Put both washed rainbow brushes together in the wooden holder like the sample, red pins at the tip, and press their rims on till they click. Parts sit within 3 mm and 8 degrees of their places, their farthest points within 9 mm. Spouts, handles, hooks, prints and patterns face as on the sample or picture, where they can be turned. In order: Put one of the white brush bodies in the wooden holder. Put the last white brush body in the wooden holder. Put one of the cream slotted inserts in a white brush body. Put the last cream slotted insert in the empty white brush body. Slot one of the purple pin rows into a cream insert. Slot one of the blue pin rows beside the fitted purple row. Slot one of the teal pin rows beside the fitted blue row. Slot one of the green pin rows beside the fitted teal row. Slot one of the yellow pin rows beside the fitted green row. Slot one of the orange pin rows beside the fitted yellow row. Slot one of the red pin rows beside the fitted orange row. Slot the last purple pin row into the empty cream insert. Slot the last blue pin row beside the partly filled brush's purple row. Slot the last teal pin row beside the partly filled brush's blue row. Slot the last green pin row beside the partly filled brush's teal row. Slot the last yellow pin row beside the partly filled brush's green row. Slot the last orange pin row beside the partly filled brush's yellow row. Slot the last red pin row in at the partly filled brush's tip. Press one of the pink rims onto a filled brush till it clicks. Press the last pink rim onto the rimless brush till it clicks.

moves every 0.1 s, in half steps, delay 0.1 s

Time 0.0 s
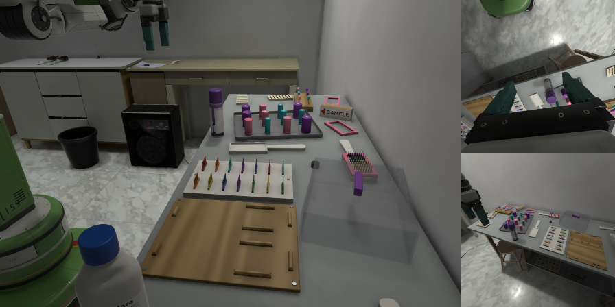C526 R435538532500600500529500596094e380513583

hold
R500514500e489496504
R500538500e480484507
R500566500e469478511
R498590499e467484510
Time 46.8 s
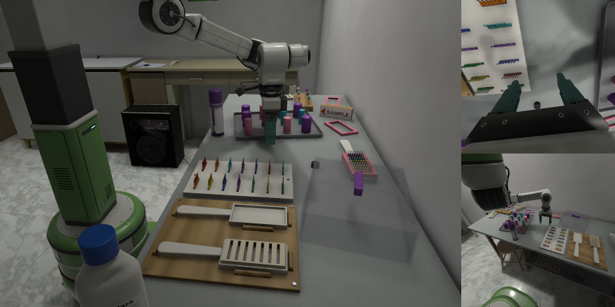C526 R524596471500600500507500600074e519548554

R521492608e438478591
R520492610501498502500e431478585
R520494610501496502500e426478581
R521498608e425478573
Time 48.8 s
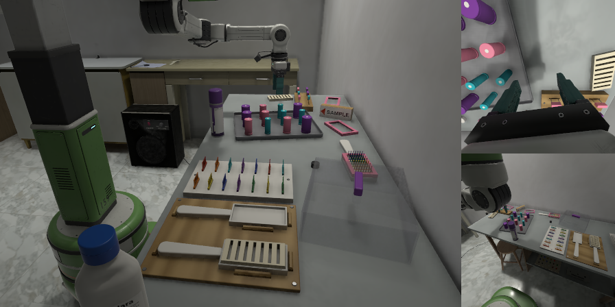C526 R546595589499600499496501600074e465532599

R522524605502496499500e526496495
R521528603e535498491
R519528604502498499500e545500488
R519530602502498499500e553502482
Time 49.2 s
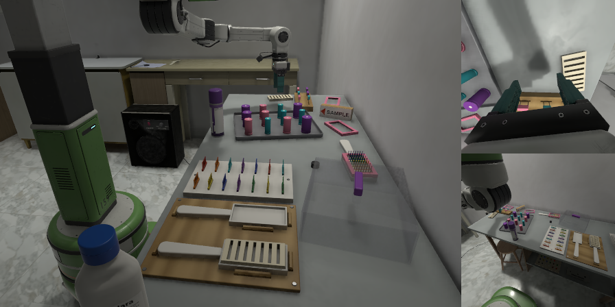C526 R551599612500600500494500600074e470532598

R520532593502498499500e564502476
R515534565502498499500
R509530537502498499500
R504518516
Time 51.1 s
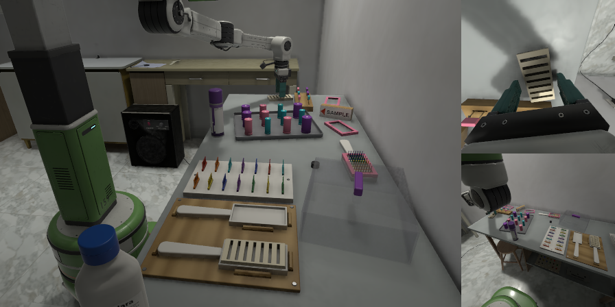C526 R556612633500600500493500600074e488535590

R500514500
hold
R500500500
hold
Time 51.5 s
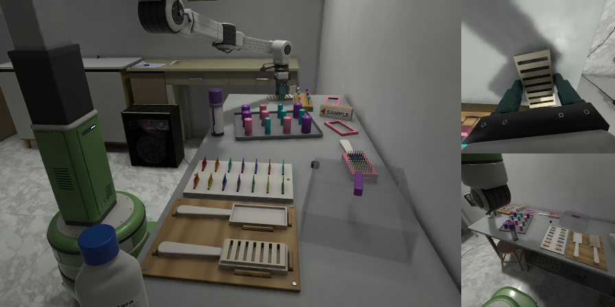C526 R556616633500600500492500600062e490536588

hold
hold
R500498500500500500495
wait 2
R498476501
R499448496
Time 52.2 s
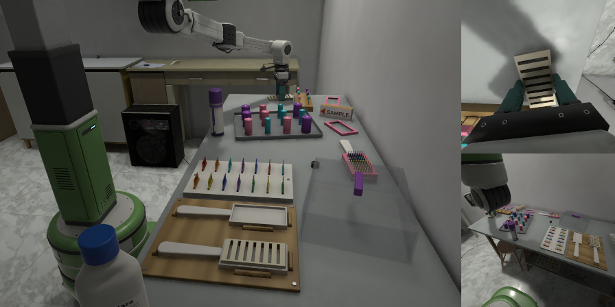C526 R556615633500600500492500600059e490536588

R496424484500502500500
R493418464
R486434435500502500500e438474534
R480458407e434486529
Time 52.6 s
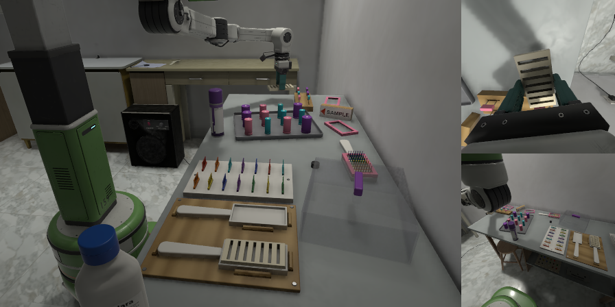C526 R555598626500600501493499600059e478530596

R477476393498504501500e446498520
R479482391e455504512
R478484389498504501500e467504508
R478486389e474504505
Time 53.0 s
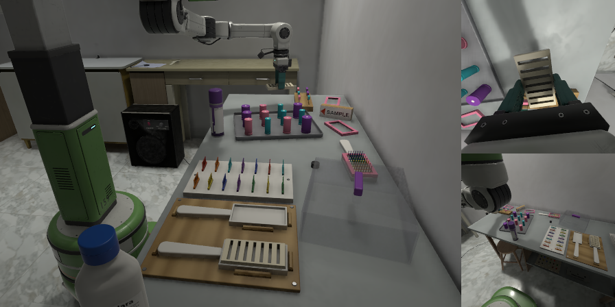C526 R551594606500600501495499600059e469529599

R478488389498504501500e482508503
R478492389e494508500
R480496388498502501500e501510497
R480498388498504501500e509512495
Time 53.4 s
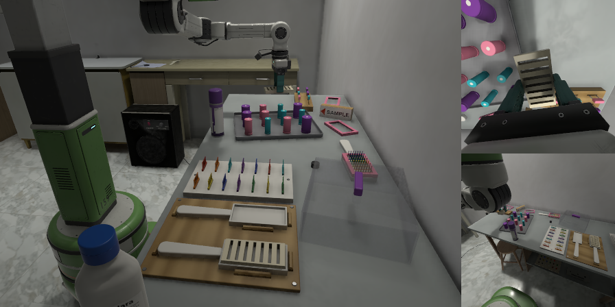C526 R546592583500600501497499600059e465531600

R479500386e514514493
R478500389498504501500e521512492
R479500391
R479500391498504501500
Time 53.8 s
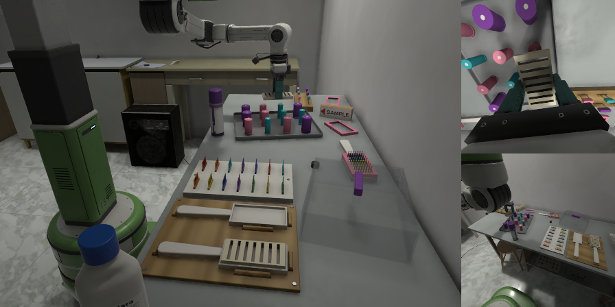C526 R541592556500600501500499600059e469534598

R479500391
R479498391e550512479
R479498391500504500500
R479500391
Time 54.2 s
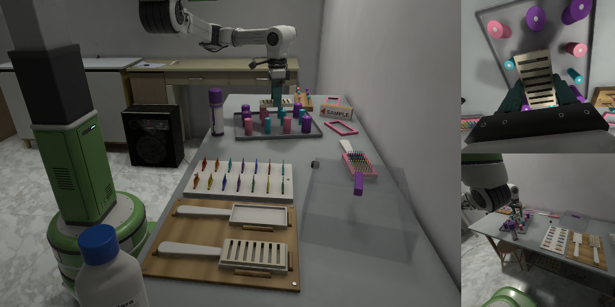C526 R537592536500600500501500600059e477537595

R477500391498504501500
R477498391
R479500391500504500500e578514445
R479500392e581510438
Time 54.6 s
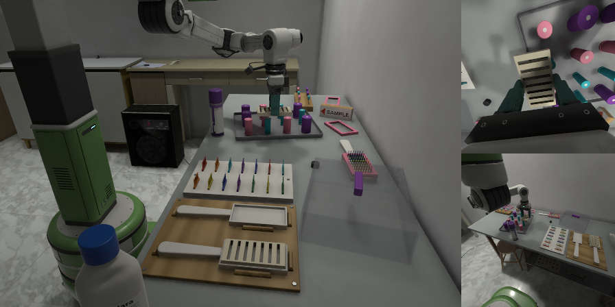C526 R532592512500600500504500600059e491541586

R479502392500504500500
R479504391e579504426
R479506391498502501500e581486421
R477508393498504501500e574492413
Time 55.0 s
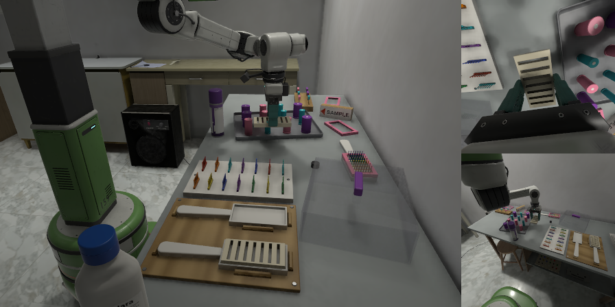C526 R528593489500600501506499600059e508543571

R477510393
R477512391500504500500
R479512392
R479510392500502500500e539514394
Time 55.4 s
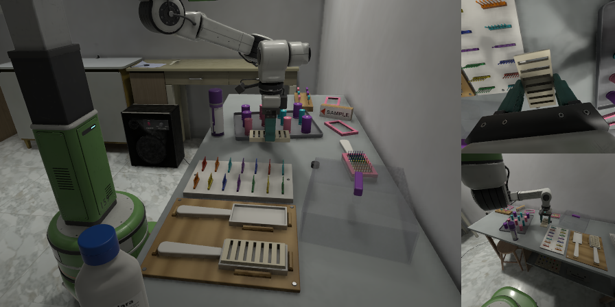C526 R523595466500600501509499600059e523544551

R477510393498504501500e532508392
R479510392e525506390
R479512392499504498500e517508389
R479512392e508508390
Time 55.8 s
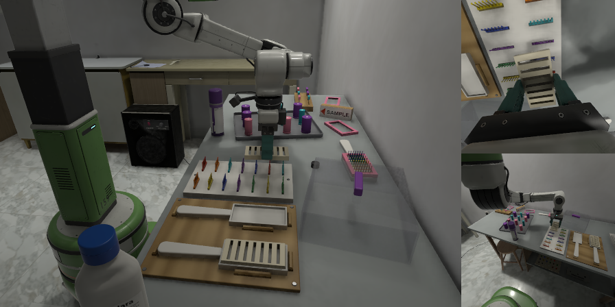C526 R519598443500600501511500599059e530546527

R477510391e502504390
R477510393498504501500e496498393
R479512392e491496395
R480514394e485494397
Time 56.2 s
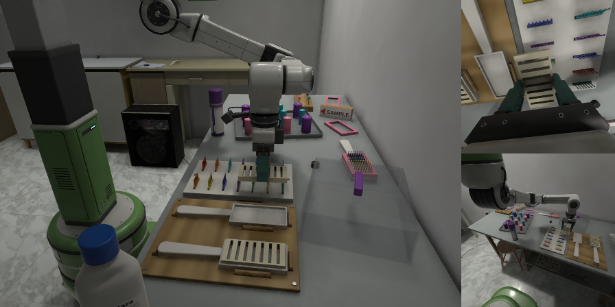C526 R514601419500600501513499599059e531547503

R481516398499504498500
R484520410
R489526442
R496526472
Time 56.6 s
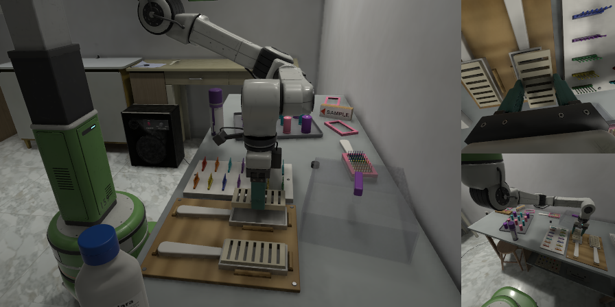C526 R509605399500600501515499599059e526546481

R501516491
hold
hold
hold
hold
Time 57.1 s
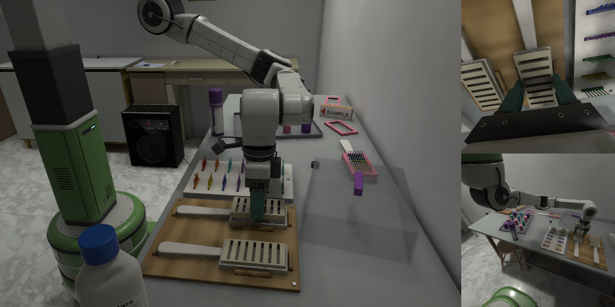C526 R509608397500600500515500599059e524548478

R500504500491500499500
R499510498484500497500
R497508499487500499500
R496502500
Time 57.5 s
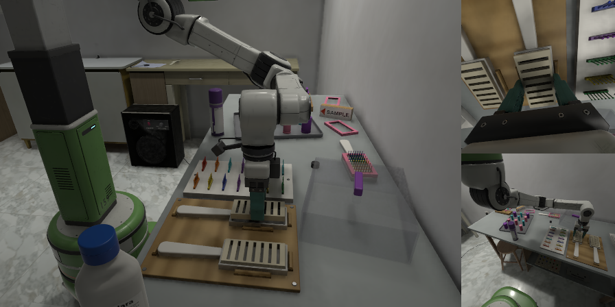C526 R509609397501600493515506599059e525550481

R498504501499500503500
R500506500500500504500
R501504502
R501504504502500499500
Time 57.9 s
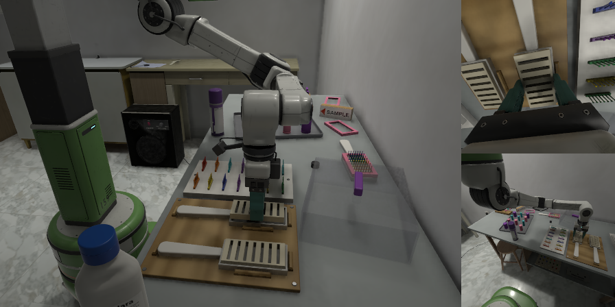C526 R509610397498600492515508599059e524551483

R501506504510500498500e500488483
R502508499514500497500
R499508498509500497500
R502506499503500497500
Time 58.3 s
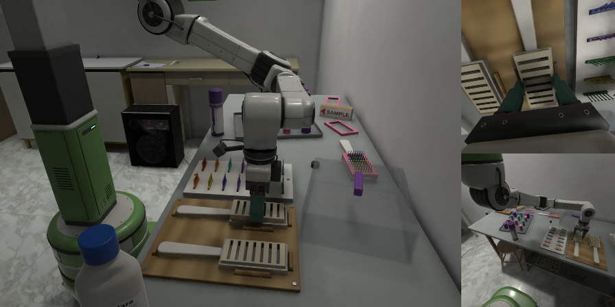C526 R509610397498600500515501599059e524549480

R502504499
hold
R500502500
R500496500
R500490500499500496500
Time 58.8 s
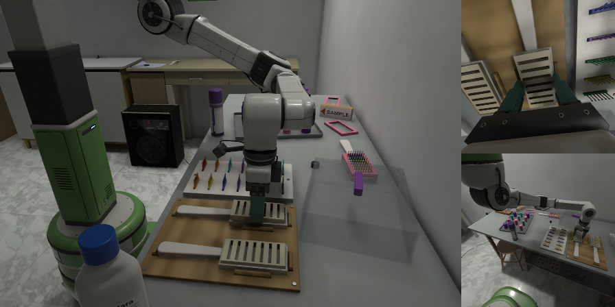C526 R509610397499600500515500599059e524549478

R502490499492500496500
R504498499483500495500
R499502498
R496502500496500500500
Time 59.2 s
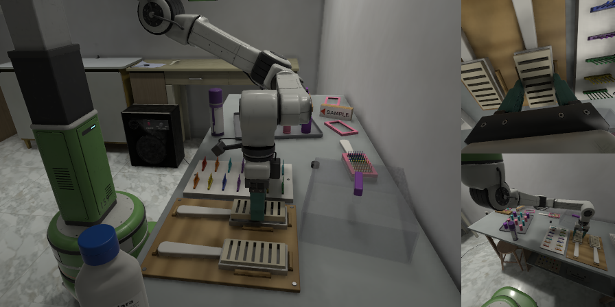C526 R509609397502600494515506599059e525550482

R496504500499500503500
R499504503500500504500
R501504502
R501504504503500501500
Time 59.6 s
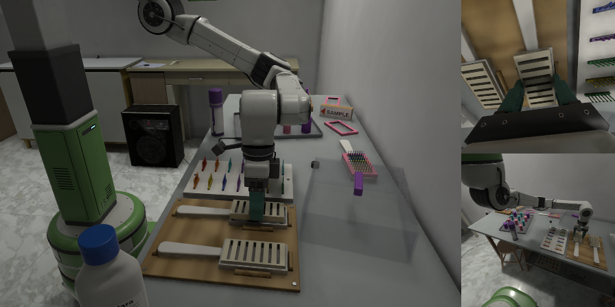C526 R509610397499600493515508599059e525551483

R503506501508500499500
R502508499514500497500
R499508498511500496500
hold
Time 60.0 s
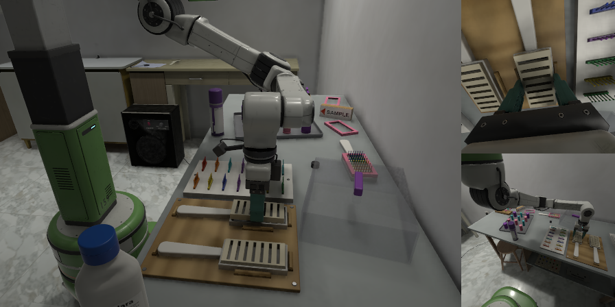C526 R509610397498600499515502599059e524550480

hold
R503496501
R503490501499500496500
R503490501492498495500
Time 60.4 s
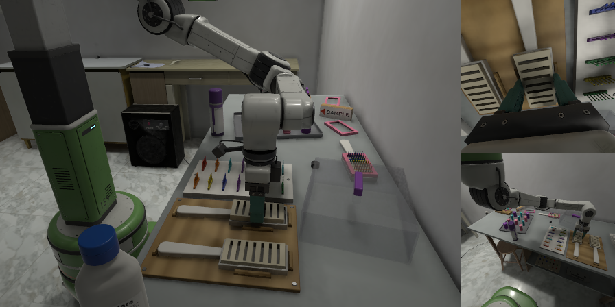C526 R509610397499600500515500599059e524549479

R502498499485498495500e509504529
R500502500488500496500
R498500501496500500500
R498504501499500503500
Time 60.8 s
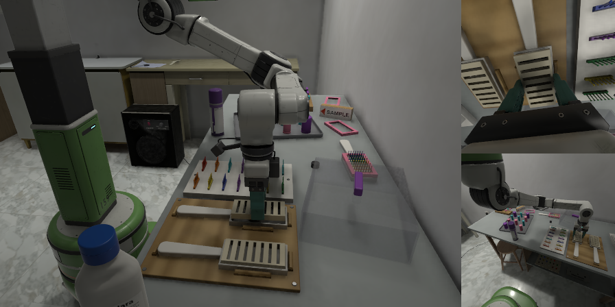C526 R510609397503600493515507599059e525550483

R500506500500500506500
R501506502
R501506504
R501508502509500501500
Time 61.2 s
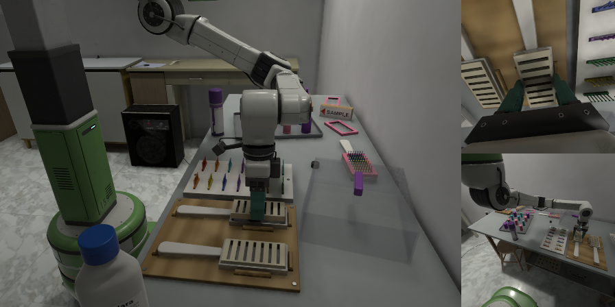C526 R509609397500600493514507599059e525550483

R500512500515500499500
R497510499511500500500
hold
hold
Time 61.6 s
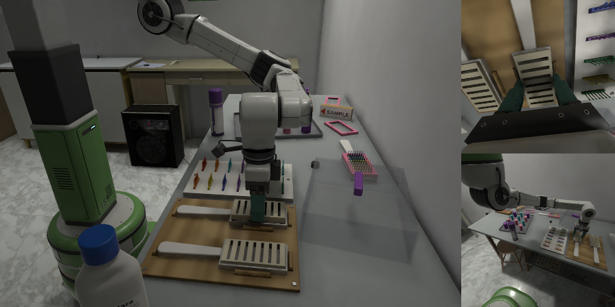C526 R510610398501600500514500599059e524549479

R498500501
R498492501
R499494498491500499500
R499498496483502496500
R497502497488502496500
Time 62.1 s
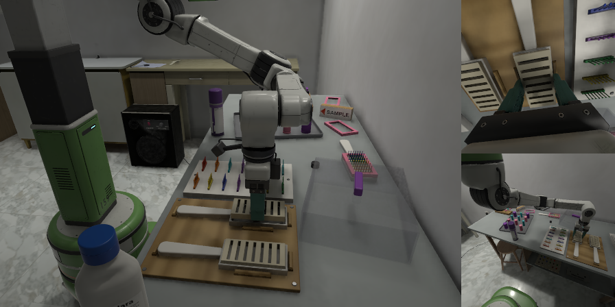C526 R509609397501600497514502599059e524549480

R496502500
R498504501499500503500
R500506500500500504500
R503506501
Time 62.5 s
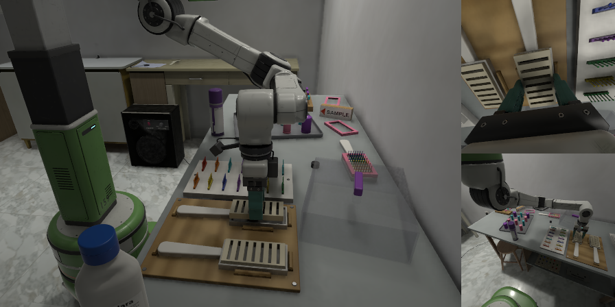C526 R509609397501600492515507599059e525551483

R501504504502500499500
R501508502507500497500e501488485
R500510500514500497500
R500510500511500496500
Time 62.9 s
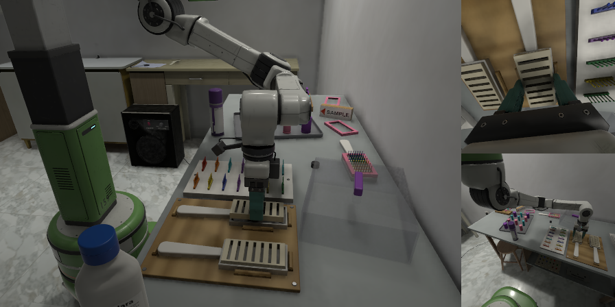C526 R509610397499600495515505599059e525550482

hold
hold
R503498501
R503492501
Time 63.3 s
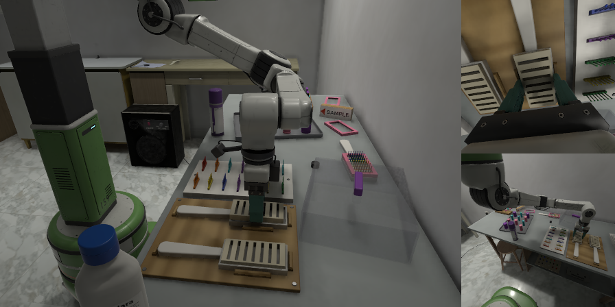C526 R509610397500600500515500599059e524548479

R503492497492500496500
R504496494485500495500
R500500496488500496500
R497502499496500500500
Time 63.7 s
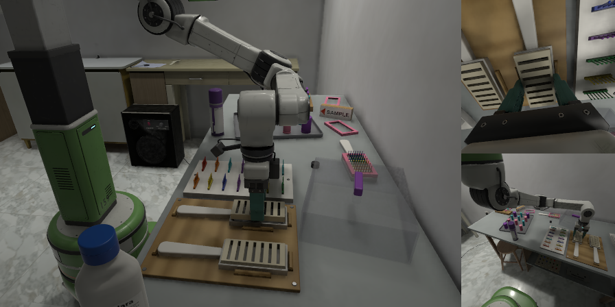C526 R510609397503600494515505599059e525549481

R496504501500500504500
R499504503500500506500
R499502503
R499500503503500501500
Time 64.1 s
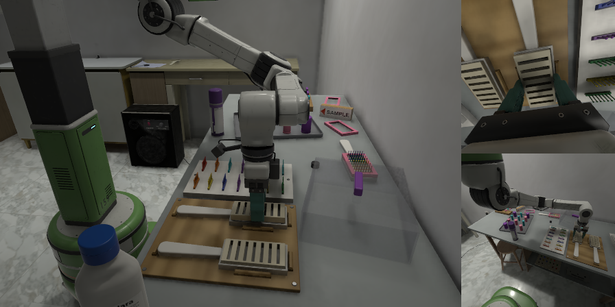C526 R509610397501600492515508599059e525550483

R499502503509500501500
R500504500515500499500
R499504498512500498500
hold
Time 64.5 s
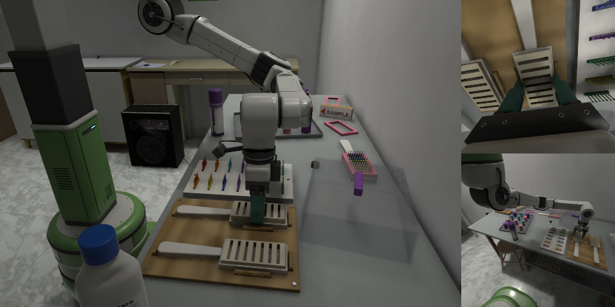C526 R509611397501600498515502599059e524549480

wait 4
R498500501
hold
hold
R498502501500500500512
R498504501
R498504501
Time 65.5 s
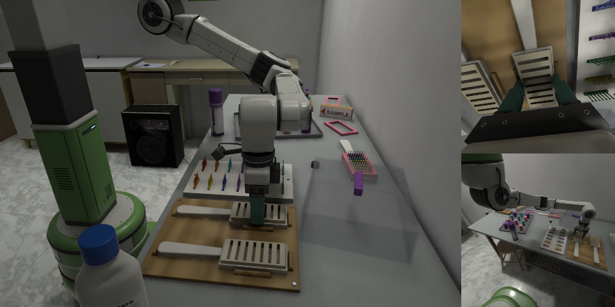C526 R509611397502600500515500599059e524549478

hold
hold
hold
hold
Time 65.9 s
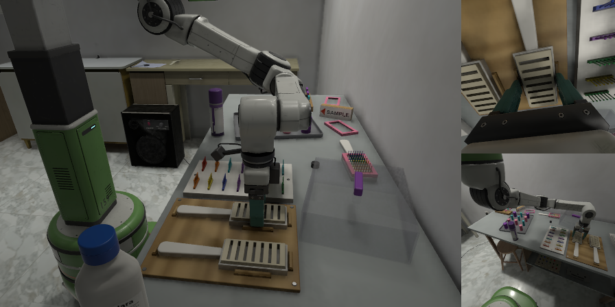C526 R509611397502600500515500599071e524549478

hold
R501486502
R498470507500500500483
R492468531e515492529
R484478561e519500552
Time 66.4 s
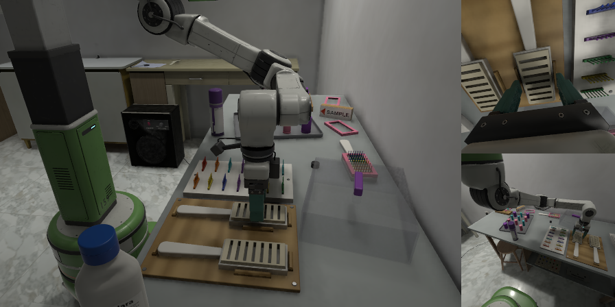C526 R509608398502600500515500599071e524548479

R478486585501500502500e519508574
R474490597e516512584
R473492600e511514588
R473494595501500502500e505514583
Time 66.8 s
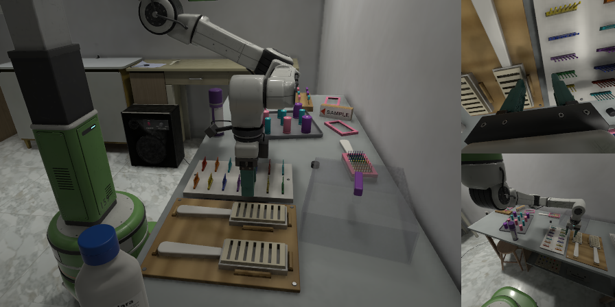C526 R504605416501600499515500599054e528549493

R480502572
R487510545
R493508522
R498502507503500501500
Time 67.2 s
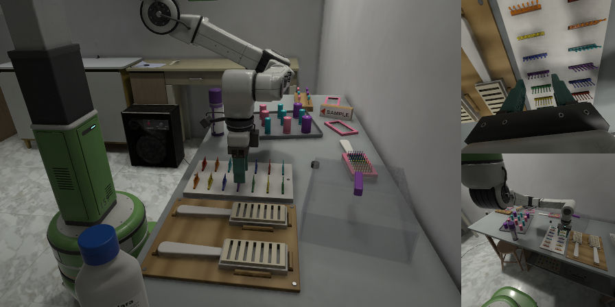C526 R501606430501600499515501599054e529552507

hold
hold
R500510500
R499522498
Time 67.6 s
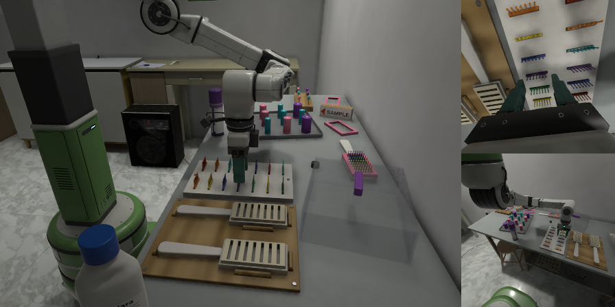C526 R501606430500600500515500599054e528552508

R499526498
R499520498
R499512498
hold
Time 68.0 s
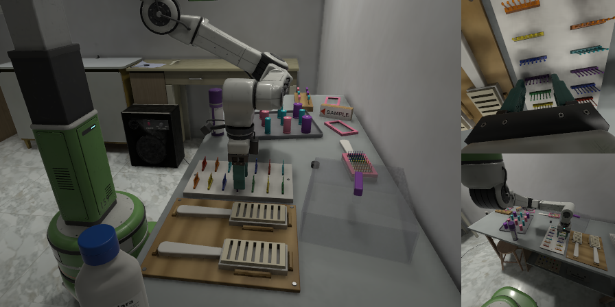C526 R500611430500600500515500599054e527555508

hold
hold
R500500500500500500485
hold
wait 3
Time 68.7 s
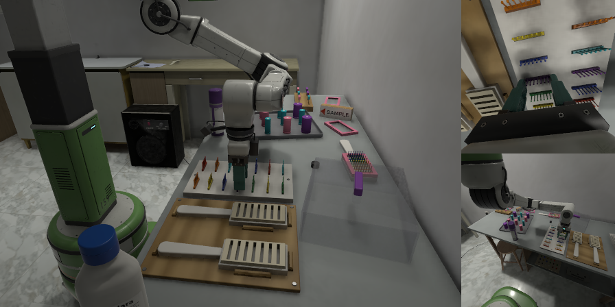C526 R501611430500600500515500599045e527555508

hold
hold
R500500500500500500496
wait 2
R500484500
R499468498
R497450493e514474486
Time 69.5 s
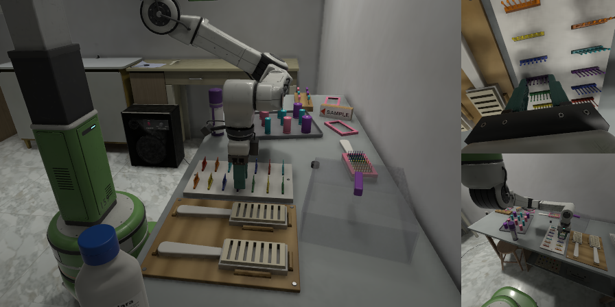C526 R501610430500600500515500599042e527555508

R497442482e516468473
R496454450e507474444
R493472417e497482416
R489488402e490482404
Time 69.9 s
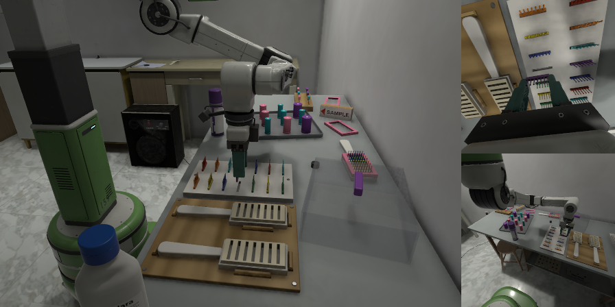C526 R500600424500600500515500599042e530549501

R490494399e484482406
R492496398e479482410
R490498399e473482410
R490498399e467482412
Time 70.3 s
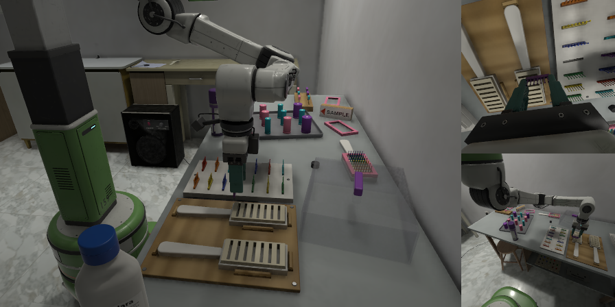C526 R498598403500600501515499599042e526545480

R492498398e462480414
R492498398e457476413
R491500401e452474417
R494508415
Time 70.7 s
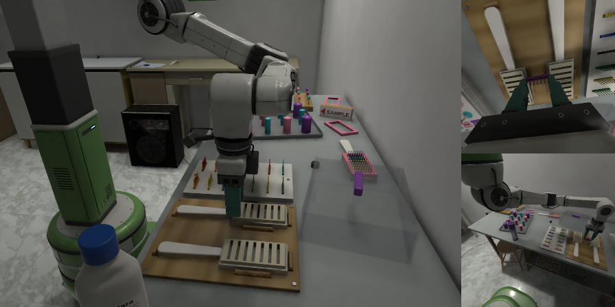C526 R496597379500600501515499599042e515539456

R497520435
R499532464
R500536487
R502524499
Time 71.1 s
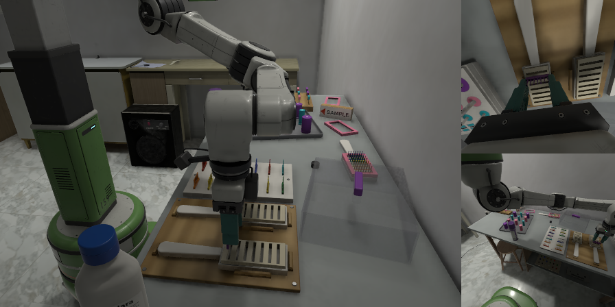C526 R495601367500600501515499599042e509539448

hold
hold
hold
R500502500
R498504501
